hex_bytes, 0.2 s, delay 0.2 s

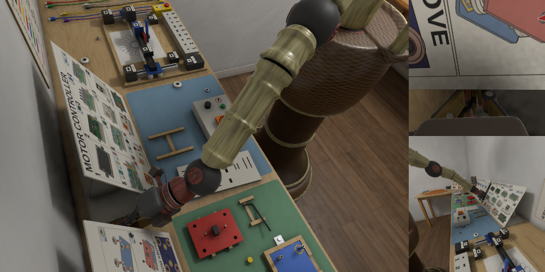R -153 723 210, -74 61 -28, -57 -80 -20, 0. Base. Camera 755, 8 81 58, 99 -10 0

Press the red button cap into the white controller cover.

8067F5809800800800FFF800800800
